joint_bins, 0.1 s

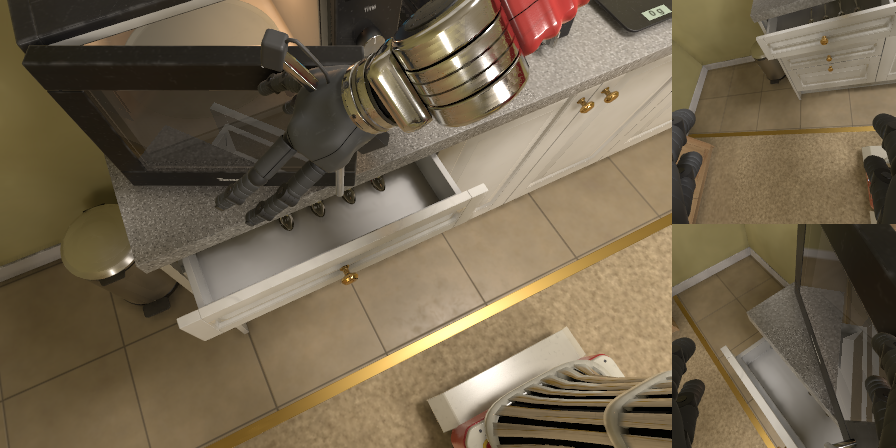R joints -22 95 15 109 -132 61 -17, 513 -613 401, 57 -43 -70, -61 -79 0, 126, tips 18 -74 147, 18 73 147, -18 74 147, -18 -74 147. L joints 60 40 -49 129 -104 72 -108, 431 16 467, 27 -70 -66, -94 -4 -34, 126, tips 18 74 147, 18 -74 147, -18 -74 147, -18 74 147. Torso joints 582. Camera 548 -347 779, -17 -37 -92, -90 43 0

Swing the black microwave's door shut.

121 115 144 124 124 131 113 255 128 128 128 128 128 128 128 128 128 128 128 128 128 128 128 128 128 128 128 255 128 128 128 128 128 128 128 128 128 128 128 128 128
